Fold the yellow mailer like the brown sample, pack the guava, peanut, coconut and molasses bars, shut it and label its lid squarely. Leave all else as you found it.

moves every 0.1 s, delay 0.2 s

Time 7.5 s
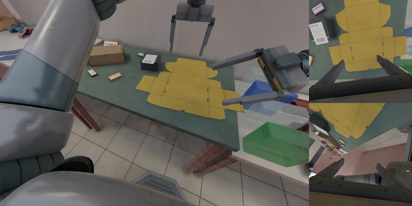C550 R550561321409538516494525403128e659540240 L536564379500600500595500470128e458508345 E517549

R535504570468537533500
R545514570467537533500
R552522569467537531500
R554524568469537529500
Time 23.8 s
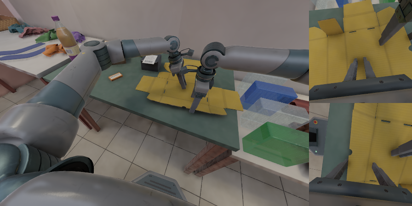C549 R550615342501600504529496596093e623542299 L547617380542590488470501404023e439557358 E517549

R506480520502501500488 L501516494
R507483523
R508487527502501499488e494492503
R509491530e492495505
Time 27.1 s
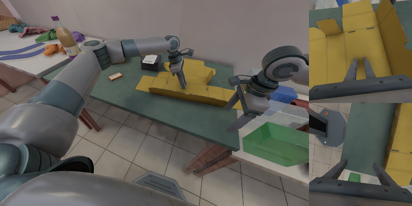C549 R580608312500600500529500596103e651541264 L547617380541590488470501404023e439557358 E517549

R516500544
R510500532
R504500525
R500500524
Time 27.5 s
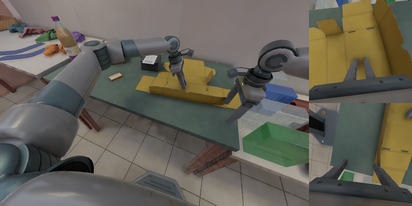C549 R585608324499600500528500596103e649541268 L547618380541590488470501404023e439557358 E517549

R494500526
R489500527
R483500525
R478500523500499500497
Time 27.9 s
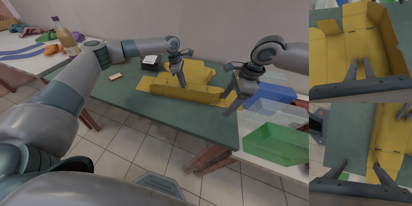C549 R584608334500600500528500596103e646542273 L546618380541590488470501404023e439557358 E517549

R475500522e478498527
R475500523500499500474e477495526
R481500522e480498522
R486500519501500500476
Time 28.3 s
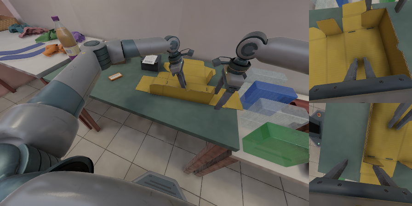C549 R577608342500600500528500596085e639541282 L547618380541590488470501404023e439557358 E517549

R490500516
R490500513501500500487
R486500508
R483500502500500500486
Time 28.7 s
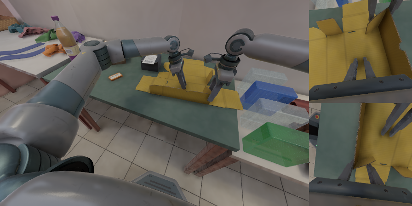C549 R571608349500600500528500596037e633541289 L547618380541590488470501404023e439557358 E517549

R482500498
R481500499501500501490
R486500495501500500487
R491499494
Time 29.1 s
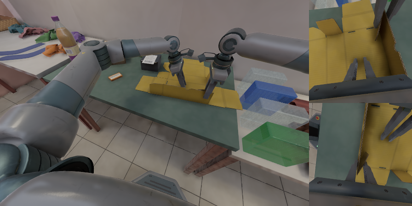C549 R566608350500600499527501596014e629540293 L546618380541591488470501405024e439557358 E517549

R492500497
R495499500501500501522
R497497503
R500492504500500501505
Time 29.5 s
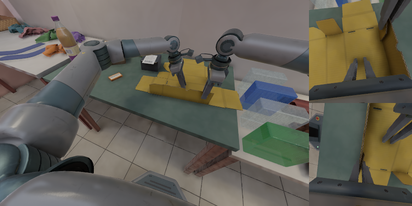C549 R563608348501600500528500596015e628540293 L546618379541591488470501405024e439557358 E517549

R501478503
R503465501500501500500e498480497
R514460500500507501500e505478490
R528463502500515503509e513483483
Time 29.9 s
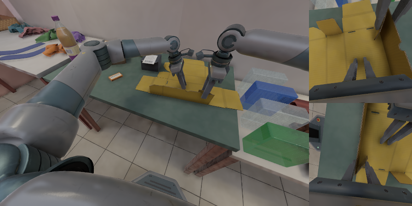C549 R563603349500600500528500596036e628539293 L547618379541590488470501405024e439557358 E517549

R544476507499528506500e523495476
R555490511499539508509e527504473
R560502513499546508500e527509473
R558509512499548506514e524511475
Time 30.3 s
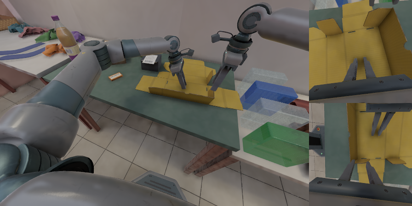C549 R572592350496600501544501590045e632532288 L547617379541590488470501405024e439557358 E517549

R553517509498548503500e519510479
R548525506497547500517e514511485
R544532503496547498500e510510489
R541536501495547497511
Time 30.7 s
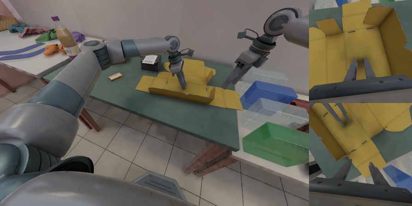C549 R592594354489599503586508550068e641536278 L546618379541590488470501405024e439557358 E517549

R536539500495543497500
R530541500496536497500
R518538500498523498500
R508531500499511499500
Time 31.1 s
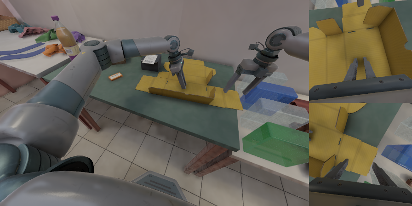C549 R608606355493600503599507493096e644540274 L546617379541590488470501405024e439557358 E517549

R502519500
R500509500
hold
hold
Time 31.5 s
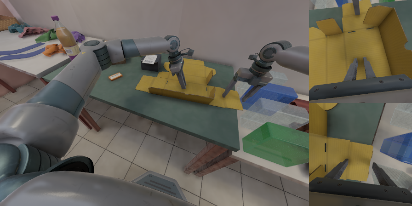C549 R612619355495600501596505472096e645545274 L546617379541590488470501405024e439556358 E517549

hold
R496500500
R491501501
R489501502
R491501502
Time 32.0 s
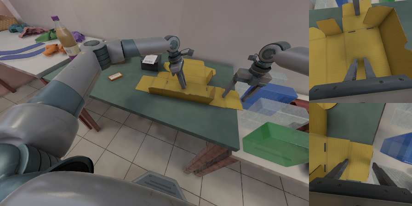C549 R612619355495600501596505472096e645546274 L546617379541590488470501405024e439557358 E517549

R494500501
R495500501
R495498501
R495494501e498496502
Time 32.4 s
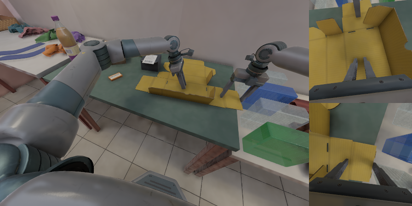C549 R609619355496600501596505472097e644546276 L546617379541591488470501405024e439557358 E517549

R495490501e498492501
R494486501
R492482502
R489479503
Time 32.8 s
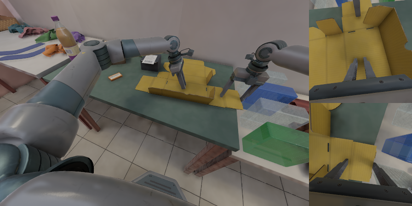C549 R609618355496600501596504472097e644544276 L546618379541591488470501405024e439556358 E517549

R486478504
R484478504
R481480505
R479482506
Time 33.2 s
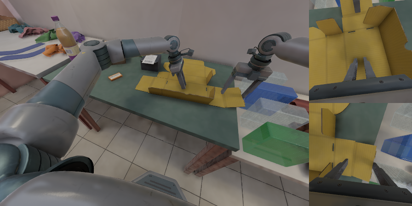C549 R607611356497600501596503472097e642541277 L546618380541591488470501405024e439556358 E517549

R476485506
R478488506
R497496501
R518505495
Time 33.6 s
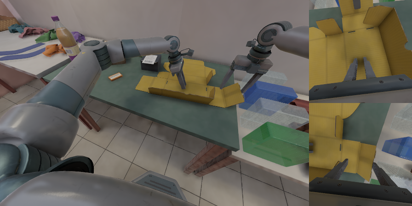C549 R602603358498600501596503472097e640537280 L546618380541591488470501405024e439557358 E517549

R531517491e516511482
R530528491e514514485
R519537494
R509539497
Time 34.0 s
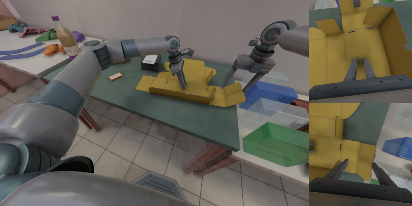C549 R604603357496600501596504472096e642538277 L547617379541590488470501405024e439557358 E517549

R498528501
R491512502500501500490
R491495503
R494485502500500500485
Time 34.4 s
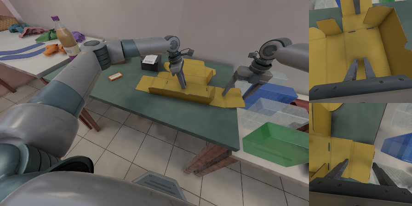C549 R610617355495600501596505472096e644544275 L546618379541590488470501405024e439557358 E517549

R492479502
R487478503500500501489
R486478504
R482482505500500500477e491488509
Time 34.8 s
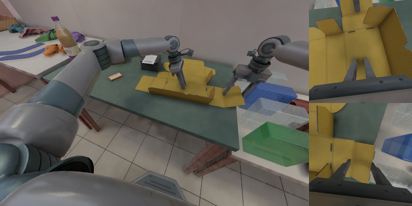C549 R608613356496600501596505472077e643543276 L546618380541591488470501405024e439557358 E517549

R481487506500500498500
R479494506499500495470
hold
R495499501499500498485
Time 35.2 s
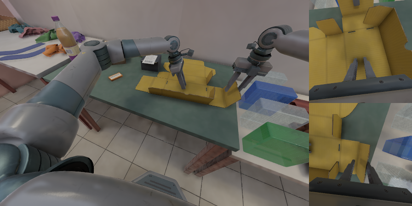C549 R603606357497600501596504472044e641538279 L546618380541591488470501405024e439557358 E517549

R502500499
hold
hold
hold
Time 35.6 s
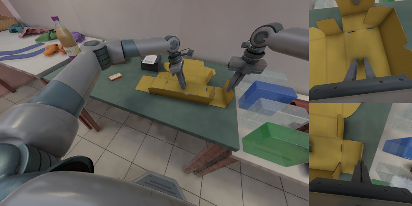C549 R601606358501600500596499472002e638537282 L546618379541591488470501405024e439557358 E517549

hold
R497499501
R497494501
R496487501
R493479502500500501500
R489473503500500499500
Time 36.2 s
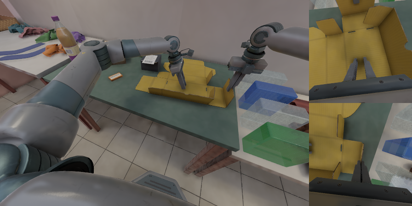C549 R601605358502600500596498472002e638537282 L546618379541591488470501405024e439557358 E517549

R481468505500500497500
R474466507499500496500e476477518
R468469509499500494500e469476523
R464474510499500493500e465479525
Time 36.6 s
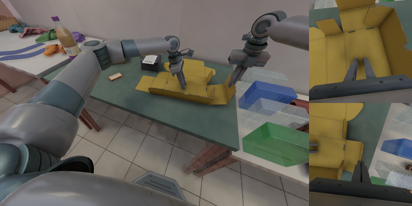C549 R599598358504600499596496472002e634532285 L546618379541591488470501405024e439557358 E517549

R465482510499500494500e466485524
R469488509499500496528
R480495506500500498500
hold
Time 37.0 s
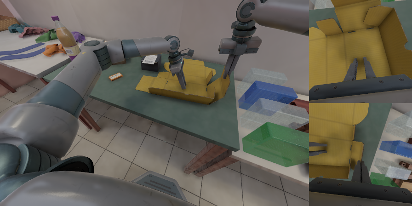C549 R587586362515599495595484472002e622523293 L546618379541590488470501405024e439557358 E517549

R498499500
R500497500501500501504 L501512496
R498485501 L496496497
R494473502501497501506 L490475499
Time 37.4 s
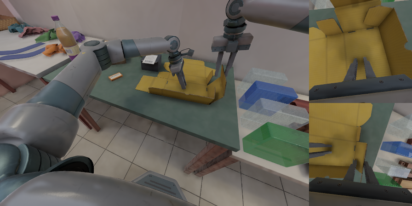C549 R582584363518598495594482473030e618521296 L547618379541590488470501405024e439557358 E517549

R485472504504483505500 L484450501e489474499
R476480505507467509506 L478433501500500500514e487463498
R472496506509456511500 L466443488501500504500
R472511507510452512506e521522492 L454462474502500509523
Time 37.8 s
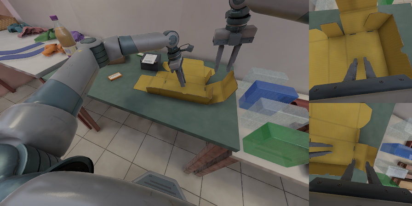C550 R579577363515599498596484479040e617518294 L543610378540591487470500405025e436552356 E517549

R472520507510451513500 L444482462503499512500
R472522506510451513506 L439493456504499514517
R472523504511452513500 L437499452504499515500
R471525503511452513506 L437501450504500515518e467482488
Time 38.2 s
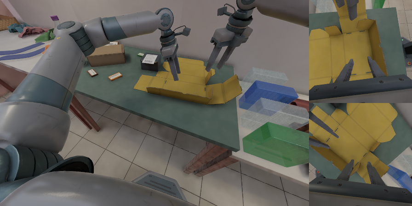C550 R571578366500599512596497527052e624524291 L531594374535593489470500405056e425540355 E517549

R470534503510452513500 L437501450504500516500e468481487
R470543503510455512500 L437502451503499516512e471483487
R474555503507467509500 L443510456502499514500e476491489
R480562503505482505500 L452520463502499512500
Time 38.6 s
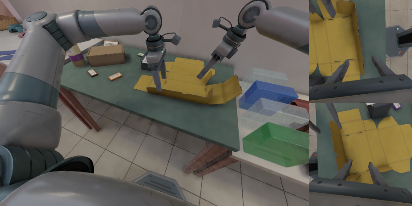C550 R559589369471594516556503583064e629540291 L506594355516599497471501404091e410533350 E517549

R486557502502493502500e495534505 L469532476501500508500
R490546501 L485537488
R494531500 L496528495
R498521499 L500514498
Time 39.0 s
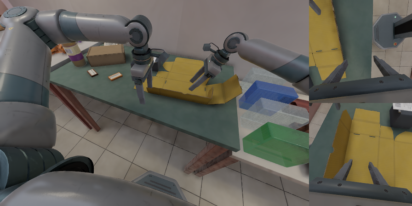C550 R551610370459591512528500596064e629556293 L488600342502600501472501404103e402531347 E517549

R500515497
R500517496
R500518496
hold
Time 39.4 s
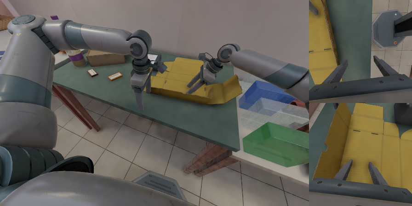C550 R549617371459590512528500596064e628560294 L487607341500600500472500404103e402536348 E517549

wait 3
L501499500
hold
hold
L500499521500501500500
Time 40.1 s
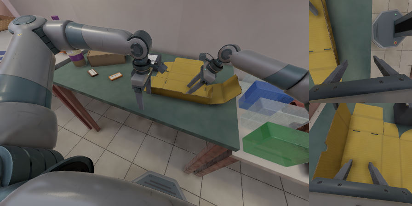C549 R550617371458590513528500596064e628561294 L487607341500600500472500404103e403536349 E517549

L499499540500502500500
L501499542
L504500531
L509500522e511498504
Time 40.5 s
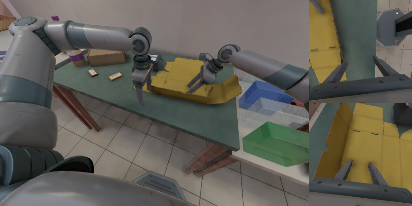C549 R550617371458590513528500596064e628561295 L487607350500600500471500404102e402537349 E517549

L514500520
L519500519
L524500516
L528500512
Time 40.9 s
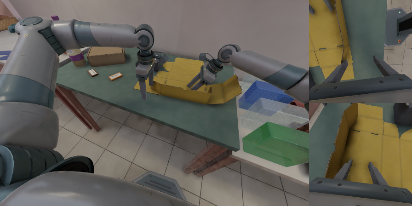C549 R550617371458590513528500596064e628561294 L490607358500600499471500404102e406537350 E517549

L531499508501500500497
L533499506
L533500506500500500474
L529500508
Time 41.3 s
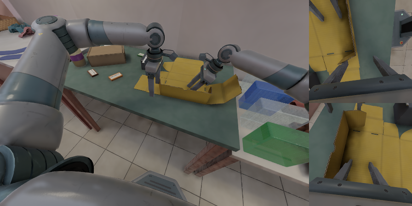C549 R550617371458590513528500596064e628561294 L499607363500600500471500404099e415537353 E517549

L523500509500501500476
L518500508
L516500505500500499487
L516500499
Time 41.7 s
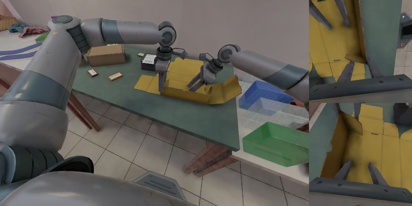C549 R550617371458590513528500596064e628561294 L510607366499600500470499404049e426537355 E517549

L516500493500500500486e515495501
L515500489501500500500e514496501
L514499489501500499487e511498501
L508500489e506501501
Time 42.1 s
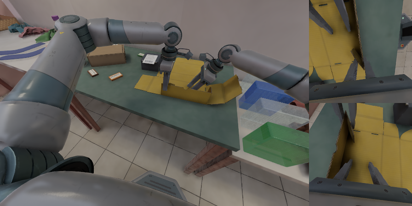C549 R550617371458590513529499596064e629561294 L516607365499600499470499404022e431537356 E517549

R498518495 L506500492e502499500
L503500493e501500500
L503500495500500499521
L504497499
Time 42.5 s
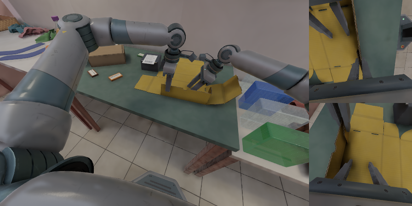C549 R550618371458590513529500596064e628561294 L518607361499600500471500404011e434536356 E517549

R498517496 L502492504499500500505
R499512498 L500478503
R499507499 L499465502500499500505
R501506498 L496459507500491500500
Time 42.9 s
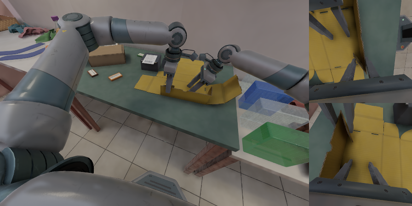C549 R550618371458590513528500596064e628561294 L519606361500600500470500404036e434536356 E517549

R503506496 L492462515500481500509
R505506492 L487473526500469500500e493484495
R508506489 L484485535500459500511e492489496
R510506487 L485493540500454500500e496494498
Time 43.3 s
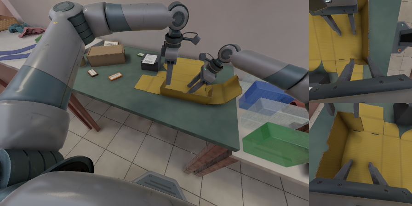C550 R550617371458590513528500596064e628561294 L517592365500600500485500401050e433529354 E517549

R511506487 L489497544500452499515e501498500
R510506489 L496501547500452499500
R508507491 L502504550499452499516
R506509493 L509508552499452499500
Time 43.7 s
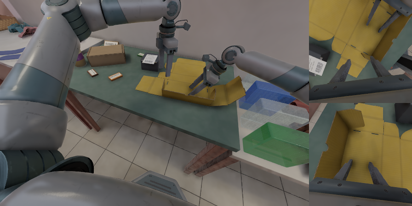C550 R553617367458590513528500596064e631561291 L512589380501600499542499409076e431526353 E517549

R503512494 L513509552499454498510
R502515494 L513510547499460498500e537510503
R501517494 L511509538500467498500
R501518494 L507505523501480499500
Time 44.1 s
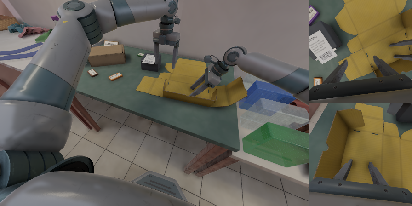C550 R554617366458590513528499596064e633561289 L515591397503600498582496443102e440528354 E517549

L504502510501491500500
hold
hold
hold
